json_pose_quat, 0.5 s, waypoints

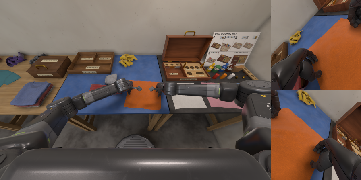R 468 -183 15, -1 0 -100, 100 0 -1, 34, tips 15 22 124, 21 71 125, 4 72 125, -12 71 121, -27 74 109. L 485 42 16, -1 0 -100, -98 21 1, 33, tips 15 -23 124, 21 -71 126, 4 -71 125, -13 -71 122, -28 -73 109. Base. Head 0 54. Camera 67 -1 624, 58 0 -82, 0 -100 0
{"right": {"position": [0.468, -0.183, 0.015], "rotation": [0.004, -0.707, -0.708, 0.003], "gripper": 0.034, "thumb": [0.015, 0.022, 0.124], "index": [0.021, 0.071, 0.125], "middle": [0.004, 0.072, 0.125], "ring": [-0.012, 0.071, 0.121], "little": [-0.027, 0.074, 0.109]}, "left": {"position": [0.485, 0.042, 0.016], "rotation": [0.004, 0.629, -0.777, -0.004], "gripper": 0.033, "thumb": [0.015, -0.023, 0.124], "index": [0.021, -0.071, 0.126], "middle": [0.004, -0.071, 0.125], "ring": [-0.013, -0.071, 0.122], "little": [-0.028, -0.073, 0.109]}, "base": [0.000, 0.000, 0.000], "head": [0.000, 0.951]}

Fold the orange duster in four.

{"right": {"position": [0.467, -0.184, 0.013], "rotation": [0.004, -0.707, -0.707, 0.004], "thumb": [0.014, 0.023, 0.124], "index": [0.021, 0.072, 0.125], "middle": [0.004, 0.072, 0.126], "little": [-0.027, 0.073, 0.109]}, "left": {"position": [0.485, 0.043, 0.014], "index": [0.022, -0.071, 0.125], "middle": [0.004, -0.072, 0.125], "ring": [-0.012, -0.071, 0.122], "little": [-0.028, -0.074, 0.109]}}
